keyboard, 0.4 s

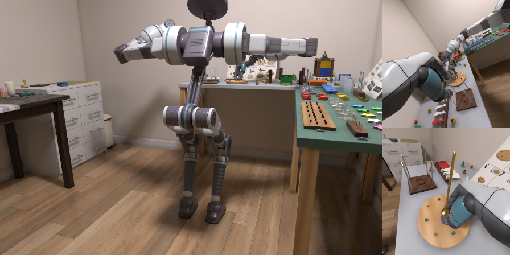R 370 192 2210, -35 91 -23, -52 2 85, 9, tips 22 38 152, 24 79 154, 9 55 80. L 17 -57 2229, 37 93 -6, -92 38 12, 32, tips 21 -32 153, 30 -84 155, 6 -84 154. Base. Camera 1032, -1 26 97, 100 2 0

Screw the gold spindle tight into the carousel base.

R> s2 e24 x9 middle 0 0 -1 L> x1
